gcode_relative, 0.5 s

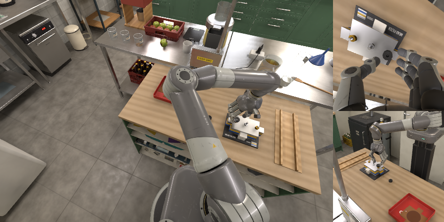R 557 -111 997, 1 0 -100, -27 96 0, 45, tips 0 -35 176, 30 32 178, 0 33 178, -30 32 178. Base. Camera 9 176 1729, 53 14 -83, 26 -97 0

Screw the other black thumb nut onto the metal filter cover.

G91 G1 X3.1 Y27.5 Z7.2 A0.1 B0.3 C58.4 S44.4
